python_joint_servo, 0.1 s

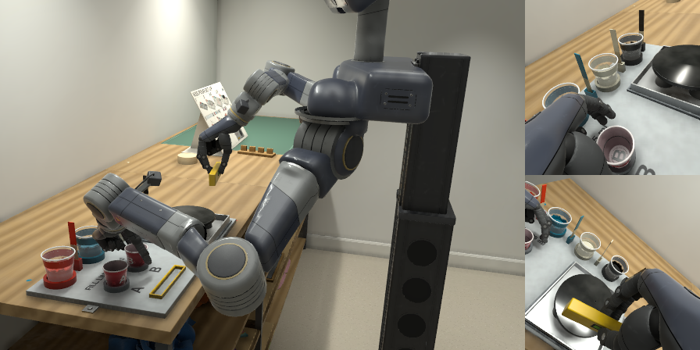R joints 37 101 -79 126 70 -87 87, 392 -67 187, -2 4 -100, 100 9 -2, 12, tips 15 29 125, 24 55 126, 6 57 125, -10 43 56, -22 42 51. L joints 61 60 -79 88 91 -67 -10, 491 174 53, -25 -36 -90, -82 58 0, 83, tips 15 3 124, 24 -96 126, 6 -96 125, -10 -41 65, -22 -39 59. Torso joints 575. Base. Camera 6 1075 538, 21 -93 -29, -97 -23 4
right.servo_j([0.639, 1.765, -1.380, 2.199, 1.213, -1.516, 1.511])
right.gripper.move(0.012)
right.move_thumb(0.015, 0.029, 0.125)
right.move_index(0.024, 0.055, 0.126)
right.move_middle(0.006, 0.057, 0.125)
right.move_ring(-0.010, 0.043, 0.056)
right.move_little(-0.022, 0.042, 0.051)
left.servo_j([1.073, 1.041, -1.381, 1.529, 1.587, -1.166, -0.174])
left.gripper.move(0.083)
left.move_thumb(0.015, 0.003, 0.124)
left.move_index(0.024, -0.096, 0.126)
left.move_middle(0.006, -0.096, 0.125)
left.move_ring(-0.010, -0.041, 0.065)
left.move_little(-0.022, -0.039, 0.059)
torso.move(0.575)
base.move(0.000, 0.000, 0.000)

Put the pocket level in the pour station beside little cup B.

right.gripper.move(0.000)
right.move_thumb(0.018, 0.042, 0.121)
right.move_index(0.022, 0.046, 0.122)
right.move_middle(0.006, 0.054, 0.124)
right.move_little(-0.021, 0.041, 0.051)
left.servo_j([1.073, 1.043, -1.379, 1.530, 1.588, -1.168, -0.172])
left.move_thumb(0.015, 0.002, 0.124)
left.move_index(0.024, -0.096, 0.125)
left.move_ring(-0.010, -0.041, 0.066)
left.move_little(-0.021, -0.039, 0.059)
